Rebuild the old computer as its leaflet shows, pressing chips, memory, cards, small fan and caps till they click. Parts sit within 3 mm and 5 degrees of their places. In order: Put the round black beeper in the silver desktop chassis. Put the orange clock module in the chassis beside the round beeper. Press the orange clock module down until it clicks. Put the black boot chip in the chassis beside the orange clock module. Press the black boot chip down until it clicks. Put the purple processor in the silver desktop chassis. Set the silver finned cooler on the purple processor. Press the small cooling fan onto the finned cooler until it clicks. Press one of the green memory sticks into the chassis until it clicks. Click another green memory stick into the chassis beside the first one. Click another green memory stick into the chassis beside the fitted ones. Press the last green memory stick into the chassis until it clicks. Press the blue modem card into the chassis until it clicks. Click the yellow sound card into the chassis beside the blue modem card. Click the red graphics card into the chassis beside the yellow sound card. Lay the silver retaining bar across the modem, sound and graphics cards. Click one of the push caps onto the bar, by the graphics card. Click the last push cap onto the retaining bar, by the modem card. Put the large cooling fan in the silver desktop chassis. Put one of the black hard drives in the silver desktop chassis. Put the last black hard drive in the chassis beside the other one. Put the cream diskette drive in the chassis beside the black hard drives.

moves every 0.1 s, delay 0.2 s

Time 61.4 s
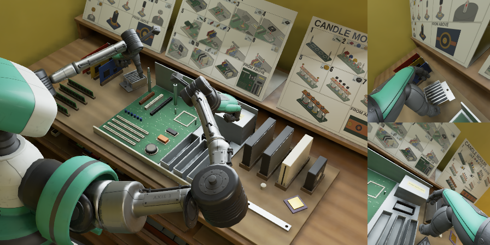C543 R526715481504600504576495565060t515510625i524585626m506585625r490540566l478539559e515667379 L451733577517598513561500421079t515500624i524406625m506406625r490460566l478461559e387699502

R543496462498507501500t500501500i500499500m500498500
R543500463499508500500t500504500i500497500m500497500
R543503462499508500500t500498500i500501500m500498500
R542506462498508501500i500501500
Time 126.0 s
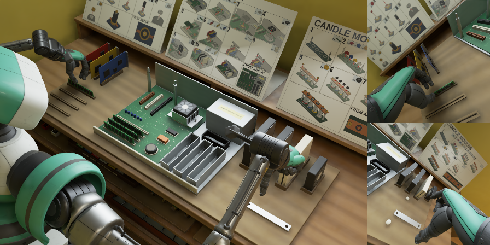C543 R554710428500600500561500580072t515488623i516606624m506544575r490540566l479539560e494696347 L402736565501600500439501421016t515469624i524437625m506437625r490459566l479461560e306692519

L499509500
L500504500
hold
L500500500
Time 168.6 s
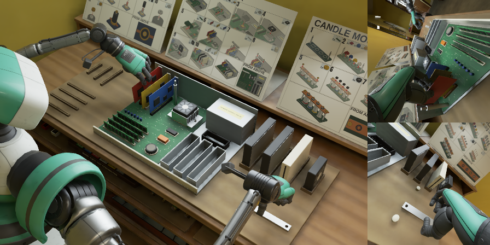C543 R553741428500600500561500580018t517524607i517570607m506544574r490540566l479539559e488705343 L463725548535588533425505566000t515460624i524448625m506449625r490457556l478458551e350698532

L501504501498501502500
L502505502497500503500
L501505502497500502500
L501505502497500502500
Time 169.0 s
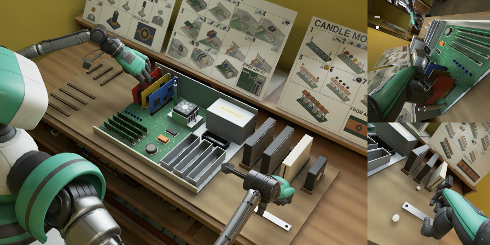C543 R553741428500600500561500579018t517524607i517570607m506544574r490540566l479539559e488705343 L463726548534589531426505567000t515460624i524448625m506449625r490457556l478458551e351699532

L501505502497500502500
L502506502497500502500
L501508502498500503500
L501509502498500503500
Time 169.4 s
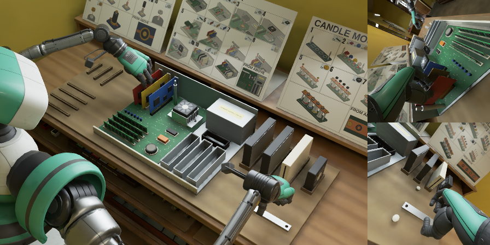C543 R553740428500600500561500580018t517524607i517570607m506544574r490540566l479539559e488705343 L463728549531591528425505566000t514460624i524448625m506449625r490457556l478458551e353699532

hold
hold
hold
L499508500
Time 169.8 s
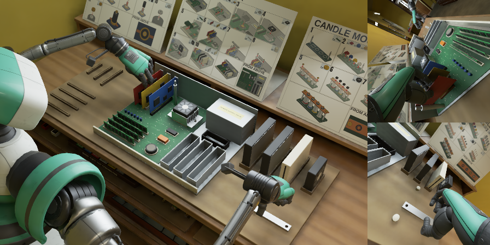C543 R553741428500600500561500580018t517524607i517570607m506544574r490540566l479539559e488705343 L464728549530592526425505566000t514460624i524449625m505449625r490457556l478458551e355699531

hold
R500504500 L499506500t501492497i499504498m500504498
R500511500 L499501501t501500500i500500501m500501500
R500520500 L499498501t500501500i500499500m500499500
R500525500500501500500 Lt500501500i500499500m500498500e499496500
R499524500 Lt500502500i500498499m500498499
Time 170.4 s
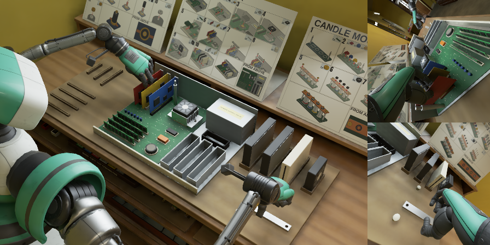C543 R553742428500600500561500579018t517524607i517570607m506544574r490540566l479539559e488706343 L464728549529592526425505566000t514461624i524448625m506449625r490457556l478458551e355699531

R499518500 L499498500t500503500i500497500m500498500
R499511500 L500496500t500504500i500496500m500497500
R500505500 L500493500t500502500i500497500
L500490500i500498500m500496500r500501502l500500502
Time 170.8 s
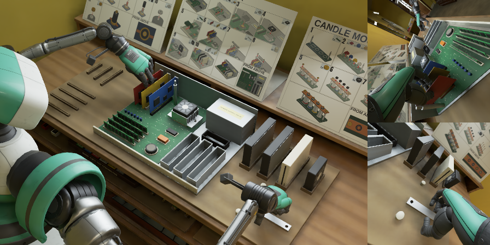C543 R553752428500600500561500579018t517524607i517570607m506544574r490540566l479539559e487707342 L464728550529592526425505566003t514463624i524445625m506446625r490457556l478458551e355698531

L500486500t501500500r500502506l501502505
L500484500i500499500r500501504l501503506
L500486500i500499500m501499500r500503504l500501503
L500491500r500502504l500500502
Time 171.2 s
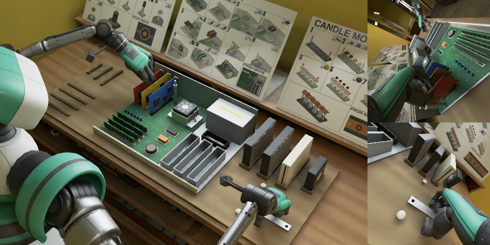C543 R553753428500600500561500579018t517524607i517570607m506544574r490540566l479539559e487707342 L464724550529592526425505566008t514465624i524442625m506442625r490458558l478458553e356697531

L500496500l500500502
hold
Lr500499502
Ll500500501
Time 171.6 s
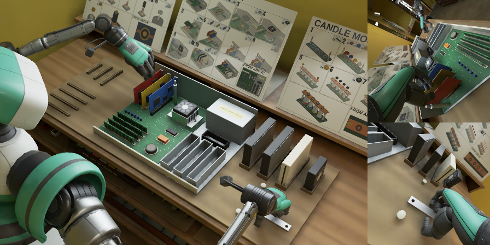C543 R553753428500600500561500579018t517524607i517570607m506544574r490540566l479539559e487707342 L464720550529592526425505566009t515465624i524441625m507441625r490461564l478460557e357695532

Rt501503499i500498500 L498499499
Rt501509500i501492501 L491497499500498500500
Ri501496500 L481494499500497500500l501501501
Rt500502499i500498499m500500499r500500499l500500499 L469490499500495500500
Rt500504497i500496497m500500497r500500497l500500497 L460488499499493500500t500503500i500497500m500497500e459493501
